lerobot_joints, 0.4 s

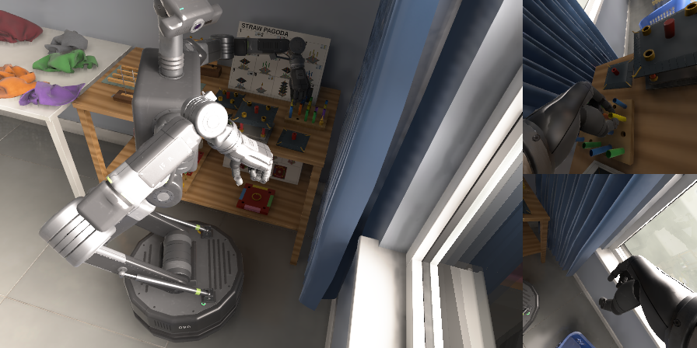R joints 80 121 -23 141 123 -82 28, 207 -336 1129, 0 0 -100, 100 9 0, 23, tips 15 20 125, 15 73 125, 7 44 74, -10 40 66, -22 39 59. L joints 58 60 -49 69 107 -85 -80, 483 400 841, 0 0 -100, -14 99 0, 3, tips 15 -31 124, 16 -54 125, 7 -44 73, -10 -40 64, -21 -40 58. Torso joints 249. Base. Camera 105 -950 1757, 14 70 -70, 99 -12 8
{"right_j1.pos": 80.2, "right_j2.pos": 121.2, "right_j3.pos": -23.0, "right_j4.pos": 140.8, "right_j5.pos": 122.6, "right_j6.pos": -82.0, "right_j7.pos": 28.2, "right_grip.pos": 24, "right_thumb_x.pos": 14.7, "right_thumb_y.pos": 20.1, "right_thumb_z.pos": 124.8, "right_index_x.pos": 15.2, "right_index_y.pos": 73.3, "right_index_z.pos": 125.5, "right_middle_x.pos": 6.6, "right_middle_y.pos": 43.6, "right_middle_z.pos": 74.0, "right_ring_x.pos": -10.2, "right_ring_y.pos": 40.1, "right_ring_z.pos": 65.7, "right_little_x.pos": -21.6, "right_little_y.pos": 39.2, "right_little_z.pos": 59.3, "left_j1.pos": 58.2, "left_j2.pos": 60.2, "left_j3.pos": -48.7, "left_j4.pos": 69.4, "left_j5.pos": 107.3, "left_j6.pos": -85.4, "left_j7.pos": -80.3, "left_grip.pos": 3, "left_thumb_x.pos": 15.1, "left_thumb_y.pos": -31.4, "left_thumb_z.pos": 124.1, "left_index_x.pos": 16.4, "left_index_y.pos": -54.4, "left_index_z.pos": 125.4, "left_middle_x.pos": 6.6, "left_middle_y.pos": -43.6, "left_middle_z.pos": 72.7, "left_ring_x.pos": -9.5, "left_ring_y.pos": -40.1, "left_ring_z.pos": 64.4, "left_little_x.pos": -21.2, "left_little_y.pos": -39.5, "left_little_z.pos": 58.4, "t1.pos": 249.4, "forward.pos": 0.0, "left.pos": 0.0, "turn_left.pos": 0.0}

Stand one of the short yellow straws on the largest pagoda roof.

{"right_j1.pos": 80.3, "right_j2.pos": 121.3, "right_j3.pos": -22.9, "right_j4.pos": 140.8, "right_j5.pos": 122.7, "right_j6.pos": -82.0, "right_j7.pos": 28.2, "right_grip.pos": 24, "right_thumb_x.pos": 14.6, "right_thumb_y.pos": 20.2, "right_thumb_z.pos": 124.8, "right_index_x.pos": 15.1, "right_index_y.pos": 73.7, "right_index_z.pos": 125.4, "right_middle_x.pos": 6.6, "right_middle_y.pos": 43.6, "right_middle_z.pos": 74.1, "right_ring_x.pos": -10.3, "right_ring_y.pos": 40.0, "right_ring_z.pos": 65.7, "right_little_x.pos": -21.3, "right_little_y.pos": 39.2, "right_little_z.pos": 59.3, "left_j1.pos": 62.1, "left_j2.pos": 66.4, "left_j3.pos": -48.4, "left_j4.pos": 81.8, "left_j5.pos": 112.0, "left_j6.pos": -90.7, "left_j7.pos": -75.2, "left_grip.pos": 0, "left_thumb_x.pos": 16.0, "left_thumb_y.pos": -38.2, "left_thumb_z.pos": 122.1, "left_index_x.pos": 17.5, "left_index_y.pos": -48.0, "left_index_z.pos": 123.2, "left_middle_x.pos": 6.6, "left_middle_y.pos": -43.6, "left_middle_z.pos": 68.5, "left_ring_x.pos": -9.5, "left_ring_y.pos": -40.0, "left_ring_z.pos": 60.4, "left_little_x.pos": -20.4, "left_little_y.pos": -40.5, "left_little_z.pos": 54.9, "t1.pos": 249.2, "forward.pos": 0.0, "left.pos": 0.0, "turn_left.pos": 0.0}
